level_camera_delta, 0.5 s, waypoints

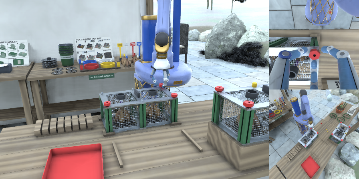R 141 420 1298, 0 100 1, 97 0 -26, 46, tips 0 -30 147, 27 15 147, -27 16 147. Base. Camera 584, -1 33 94, 100 3 0

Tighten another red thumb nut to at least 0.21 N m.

R500501500500488500467t500513498i488494498m512493498
